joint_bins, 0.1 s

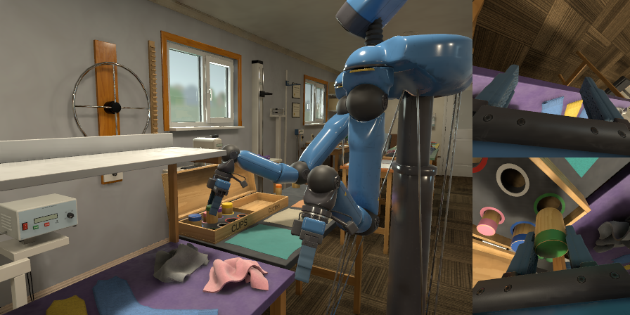R joints -34 36 77 -1 -93 3, 601 136 107, 29 18 -94, -52 85 0, 43. L joints 62 -6 134 0 -103 -62, 252 539 94, 20 37 -91, -4 93 37, 94. Torso joints 631. Base. Camera 236 1239 441, 23 -97 -12, -97 -23 -1

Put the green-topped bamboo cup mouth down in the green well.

128 127 125 128 132 128 96 128 128 128 128 128 128 255 128 128 128 128
